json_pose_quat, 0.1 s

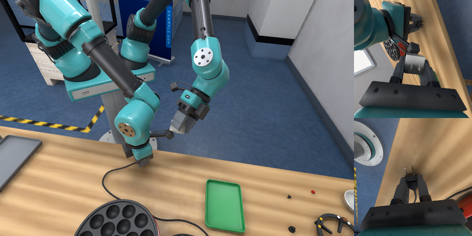R 686 -69 28, 0 2 -100, 100 0 0, 22. L 715 62 156, 20 -69 -70, 1 71 -70, 35. Camera 1034 -163 565, -60 39 -69, 50 86 5
{"right": {"position": [0.686, -0.069, 0.028], "rotation": [0.008, -0.706, -0.708, -0.005], "gripper": 0.022}, "left": {"position": [0.715, 0.062, 0.156], "rotation": [0.096, -0.035, 0.921, -0.376], "gripper": 0.035}}

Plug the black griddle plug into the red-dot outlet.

{"right": {"position": [0.679, -0.060, 0.049], "rotation": [0.060, -0.744, -0.665, -0.024], "gripper": 0.014}, "left": {"gripper": 0.026}}
